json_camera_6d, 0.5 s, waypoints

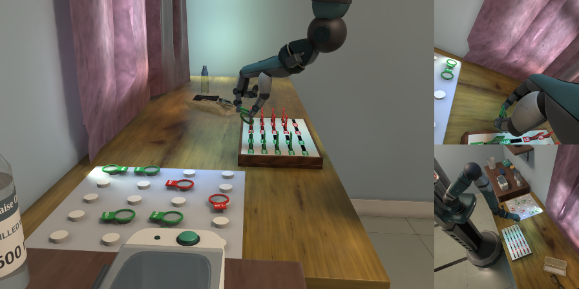R 64 -79 915, -27 90 34, -76 -42 50, 8, tips 15 31 124, 16 64 126, 7 44 67. Base. Camera 354, 0 -94 -33
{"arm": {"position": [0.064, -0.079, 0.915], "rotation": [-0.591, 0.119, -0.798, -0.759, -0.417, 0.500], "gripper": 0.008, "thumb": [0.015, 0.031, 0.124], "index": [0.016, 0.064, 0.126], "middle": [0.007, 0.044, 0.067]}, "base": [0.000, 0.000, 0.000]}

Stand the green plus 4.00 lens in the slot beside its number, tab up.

{"arm": {"position": [0.081, -0.100, 0.980], "rotation": [-0.805, -0.459, -0.375, -0.250, -0.311, 0.917], "gripper": 0.000, "thumb": [0.015, 0.037, 0.123], "index": [0.017, 0.056, 0.124], "middle": [0.006, 0.044, 0.066]}, "base": [0.000, 0.000, 0.000]}
